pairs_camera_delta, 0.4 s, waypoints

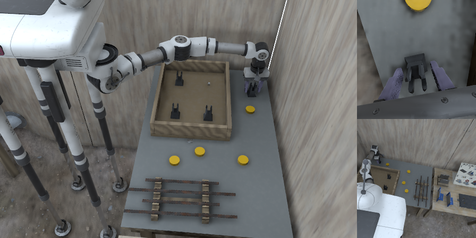R 366 -147 1568, -1 69 73, -100 2 -4, 54. Base. Camera 1070, 1 -69 -73

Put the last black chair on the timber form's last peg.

position x=+0 y=+0 z=+0 rotation rx=+0.0 ry=+0.0 rz=+0.0 grip=-40 | base forward=+0 left=+0 turn_left=+0.0
